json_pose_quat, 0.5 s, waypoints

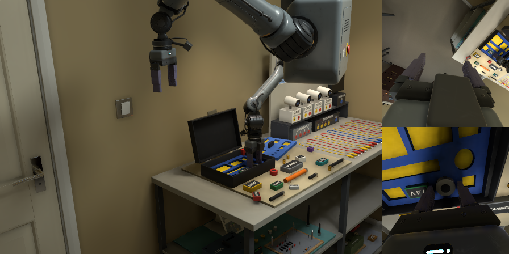R 311 -278 59, 0 0 -100, -37 -93 0, 56. L 448 291 545, 0 0 -100, 0 -100 0, 94. Base. Camera -228 1445 803, 43 -85 -29, -90 -44 -4
{"right": {"position": [0.311, -0.278, 0.059], "rotation": [0.002, -0.982, 0.189, 0.000], "gripper": 0.056}, "left": {"position": [0.448, 0.291, 0.545], "rotation": [0.000, -1.000, 0.000, 0.000], "gripper": 0.094}, "base": [0.000, 0.000, 0.000]}

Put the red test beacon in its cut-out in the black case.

{"right": {"position": [0.238, -0.283, 0.095], "rotation": [0.001, -0.982, 0.188, -0.001], "gripper": 0.054}}
